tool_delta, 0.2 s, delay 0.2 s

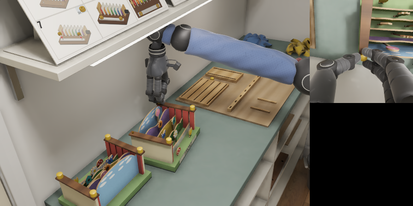R -28 642 1089, -1 100 0, -45 0 -89, 2, tips 0 -12 176, 15 10 178, -15 14 178. Base. Camera 1595, -4 52 85, 100 7 0

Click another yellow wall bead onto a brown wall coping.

R502500515500500500498t500511495i500492497m500490497 B500500500
